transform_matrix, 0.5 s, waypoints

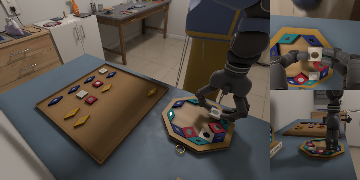R 657 57 40, 0 -1 -100, 17 98 -1, 33, tips 0 -29 159, 15 27 160, -15 27 160. Camera 1104 -26 461, -67 -38 -64, -46 89 -5
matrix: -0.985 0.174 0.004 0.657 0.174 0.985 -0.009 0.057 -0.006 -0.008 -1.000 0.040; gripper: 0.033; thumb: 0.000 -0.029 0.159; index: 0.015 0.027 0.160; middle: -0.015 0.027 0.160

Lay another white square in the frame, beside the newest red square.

matrix: -0.985 0.174 0.005 0.656 0.174 0.985 -0.005 0.060 -0.005 -0.004 -1.000 0.034; gripper: 0.019; thumb: 0.000 -0.024 0.157; index: 0.015 0.023 0.158; middle: -0.015 0.023 0.159
